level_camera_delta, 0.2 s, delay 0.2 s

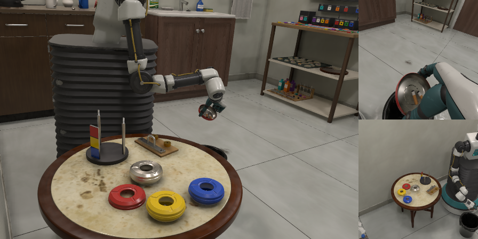R 176 528 1414, -32 88 34, 68 -3 73, 91, tips 16 -8 124, 23 99 125, 6 99 126, -10 43 56, -22 42 51. Base. Camera 1030, 2 38 93, 100 -6 0

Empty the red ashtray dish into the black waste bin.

R487510529529517543485t499521503i499487502m500489500r500499500l500500500 B500500500
